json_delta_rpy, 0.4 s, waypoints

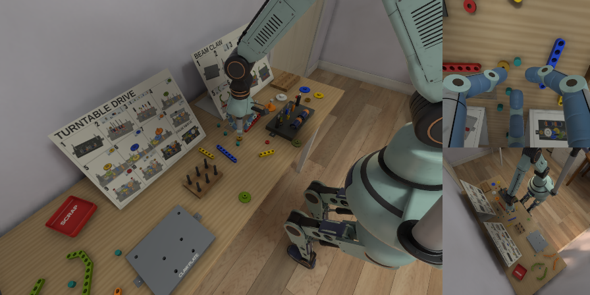R 421 123 817, 0 -1 -100, 44 90 -1, 26, tips 0 -21 146, 18 10 146, -18 11 147. Base. Camera 95 562 1355, 46 -46 -76, -76 -65 -6

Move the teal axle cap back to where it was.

{"arm": {"position": {"x": 10.0, "y": 2.4, "z": -81.3}, "rotation": {"roll": 0.4, "pitch": -0.7, "yaw": -9.2}, "thumb": {"thumb_x": 0.0, "thumb_y": 0.0, "thumb_z": -0.2}, "index": {"index_x": 0.2, "index_y": 0.1, "index_z": 0.0}, "middle": {"middle_x": -0.1, "middle_y": 0.2, "middle_z": 0.0}}, "base": {"forward": -0.2, "left": 0.0, "turn_left": 0.0}}
